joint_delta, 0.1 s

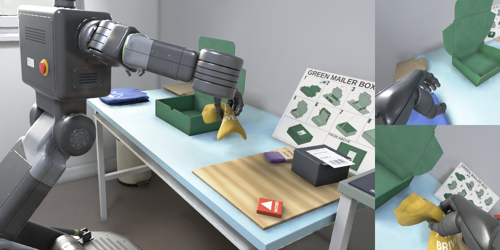R joints 58 82 -69 136 31 -66 76, 411 -321 893, 16 -2 -99, 97 -16 16, 13, tips 21 32 126, 21 60 126, 4 59 126, -13 59 121, -28 61 109. L joints 38 60 -22 96 90 -69 5, 491 310 919, -14 -41 -90, -95 33 0, 42, tips 15 -18 124, 21 -75 125, 4 -75 125, -12 -76 122, -28 -77 109. Torso joints 262. Base. Camera -470 -1013 1253, 67 66 -34, 71 -70 4

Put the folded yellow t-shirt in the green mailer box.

R538387482495487399517487t500503499i500498499m500499499r500499500 L500500500500501500500499t500500500i500500500m500500500r500501500l500500500 B500500500
